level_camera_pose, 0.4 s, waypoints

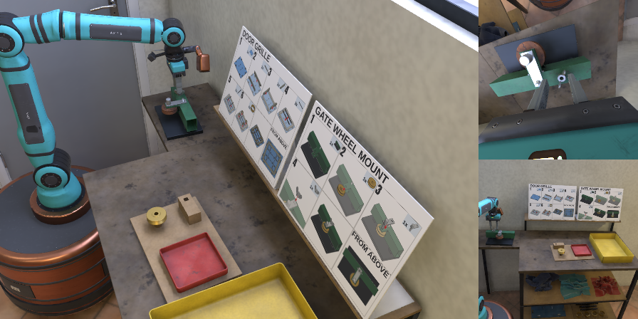R -235 999 1600, 0 100 0, -33 0 94, 38. Base. Camera 1123, 0 65 76, 100 0 0
R441750650500600500467500594038 B500500500

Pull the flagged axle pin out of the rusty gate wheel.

R435746637
